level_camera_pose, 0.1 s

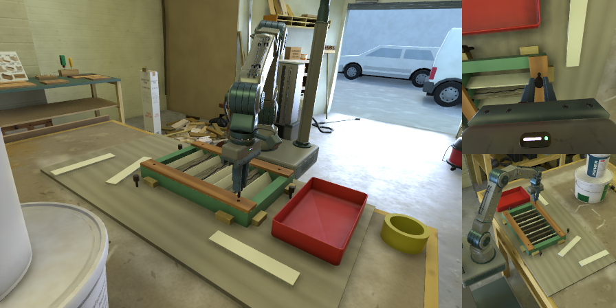R 38 346 605, 0 100 0, -58 0 -82, 16. Base. Camera 463, 2 40 92, 100 -4 0
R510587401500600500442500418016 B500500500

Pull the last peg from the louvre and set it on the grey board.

R509587401500600500442500418000
